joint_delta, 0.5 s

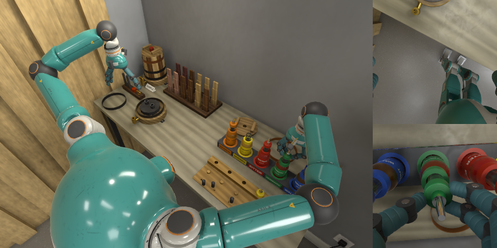R joints 93 61 -67 70 96 -94 -60, 578 -289 1002, 0 5 -100, 0 100 5, 19, tips 0 -17 143, 12 22 146, -12 17 145. L joints 123 111 -79 116 -60 110 -29, 306 398 1172, 0 0 -100, 42 -91 0, 126, tips 0 75 145, 12 -74 147, -12 -74 147. Torso joints 467. Base. Camera -46 -370 1726, 47 51 -72, 70 -72 -5

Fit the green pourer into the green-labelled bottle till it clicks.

R501499500500499499500485t500530483i500472489m500475489 L499500499500500499499500 T501 B500500500
